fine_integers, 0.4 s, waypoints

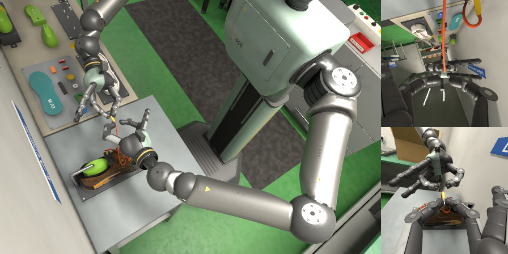R 565 -92 1044, 14 96 -22, 95 -7 30, 0, tips 0 -10 144, 23 93 136, 0 8 147, -23 93 136. L 562 -49 1053, 8 -97 -24, 95 0 31, 14, tips 0 17 129, 23 -102 129, 0 -15 131, -23 -103 129. Base. Camera 713 323 1779, -41 -30 -86, -82 54 20
56530,-9189,104442,-13247,-15595,-13873,19,0,-1015,14446,2303,9306,13640,0,774,14656,-2303,9306,13640,56189,-4930,105300,14844,11665,-8188,1430,0,1708,12893,2303,-10241,12937,0,-1492,13109,-2303,-10281,12904,0,0,0

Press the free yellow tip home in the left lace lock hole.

56478,-9007,104406,-13056,-15396,-13995,0,0,-883,14422,2303,9371,13630,0,328,14498,-2303,9371,13630,56423,-6772,104581,14834,11666,-8159,1464,0,1746,12909,2303,-10148,12967,0,-1504,13101,-2303,-10231,12949,8,2,-2
